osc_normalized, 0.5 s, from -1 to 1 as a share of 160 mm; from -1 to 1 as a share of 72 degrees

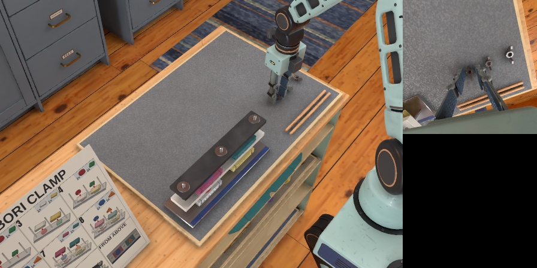R 460 -228 34, 0 0 -100, -18 -98 0, 30. Base. Camera -1 648 1064, 40 -47 -79, -75 -66 0

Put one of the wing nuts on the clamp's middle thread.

[-0.001, -0.002, 0.001, 0.000, 0.000, 0.000, 1.00, 0.000, 0.000, 0.000]
